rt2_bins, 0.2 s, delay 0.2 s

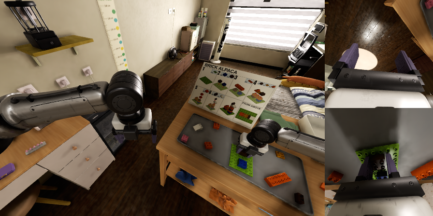R 495 -402 29, 0 0 -100, -50 -87 0, 35. L 442 78 252, 0 0 -100, 0 -100 0, 94. Base. Camera 242 0 571, 72 0 -69, 0 -100 0

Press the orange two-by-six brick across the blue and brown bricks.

0 128 128 135 128 128 128 132 128 128 128 128 128 128 0 128 128 128
